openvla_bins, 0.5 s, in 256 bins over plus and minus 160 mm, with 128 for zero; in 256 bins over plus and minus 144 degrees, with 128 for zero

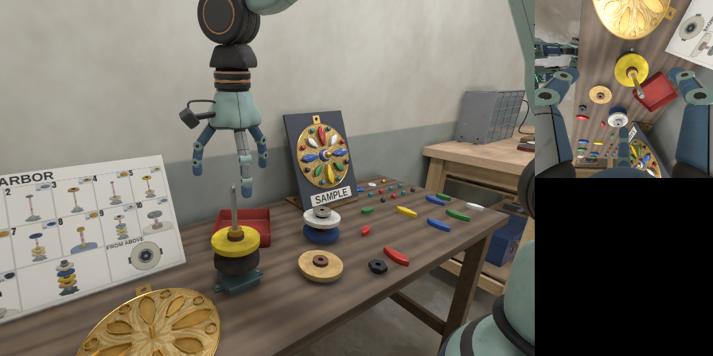R -59 -10 496, -2 91 41, -34 -39 86, 135, tips 0 -75 146, 65 38 147, -65 38 146. Base. Camera 440, -1 -94 -33

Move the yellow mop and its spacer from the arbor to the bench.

129 157 138 128 128 128 241 128 128 128 128 128 128 128 128 128 128 128 128
